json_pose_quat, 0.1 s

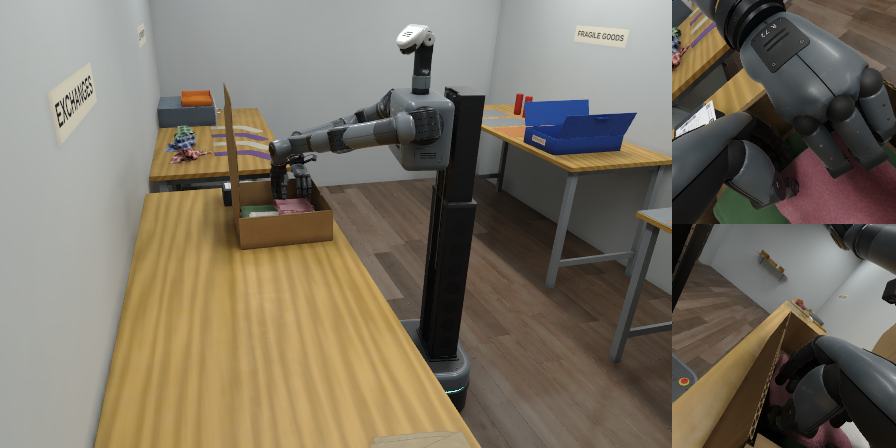R 446 -238 83, -5 31 -95, -14 94 31, 27, tips 17 25 123, 25 68 125, 6 68 125, -14 68 121. L 541 -223 84, -6 30 -95, -16 94 30, 20, tips 17 -30 124, 25 -67 124, 6 -67 125, -14 -62 121. Base. Camera 540 1792 860, -10 -91 -41, -99 10 1
{"right": {"position": [0.446, -0.238, 0.083], "rotation": [0.013, 0.073, -0.985, -0.158], "gripper": 0.027, "thumb": [0.017, 0.025, 0.123], "index": [0.025, 0.068, 0.125], "middle": [0.006, 0.068, 0.125], "ring": [-0.014, 0.068, 0.121]}, "left": {"position": [0.541, -0.223, 0.084], "rotation": [0.015, 0.085, -0.985, -0.151], "gripper": 0.020, "thumb": [0.017, -0.030, 0.124], "index": [0.025, -0.067, 0.124], "middle": [0.006, -0.067, 0.125], "ring": [-0.014, -0.062, 0.121]}, "base": [0.000, 0.000, 0.000]}

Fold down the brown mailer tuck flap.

{"right": {"position": [0.447, -0.240, 0.096], "thumb": [0.017, 0.024, 0.123], "ring": [-0.015, 0.068, 0.121]}, "left": {"position": [0.541, -0.225, 0.099], "rotation": [0.015, 0.085, -0.987, -0.138], "gripper": 0.024, "thumb": [0.017, -0.026, 0.124], "middle": [0.006, -0.068, 0.125], "ring": [-0.015, -0.068, 0.121]}}
